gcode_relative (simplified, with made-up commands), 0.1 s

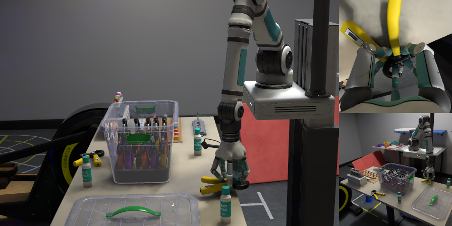R 263 314 39, -1 -1 -100, -99 -14 1, 37, tips 0 -27 144, 29 -8 145, 18 22 144, -14 19 142, -33 -11 147. Base. Camera 449 1919 718, 1 -97 -26, -100 0 -3

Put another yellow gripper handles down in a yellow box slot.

G91 G1 X0.0 Y0.0 Z-5.9 A0.0 B0.0 C0.0 S22.2
